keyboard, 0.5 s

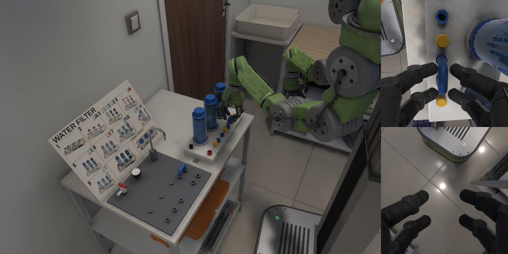R 469 916 1173, 7 96 -25, -97 0 -25, 38, tips 18 -27 147, 18 27 146, -18 27 147, -18 -27 147. L 131 825 998, -9 99 4, -86 -10 50, 14, tips 18 14 146, 18 -16 146, -18 -16 146, -18 13 146. Base. Camera 912, -4 66 75, 100 5 0

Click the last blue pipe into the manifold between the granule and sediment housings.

L> a6 r23 s78 i1 j2 z8 thumb 0 3 0 index 0 -1 0 middle 0 -1 0 ring 0 3 0
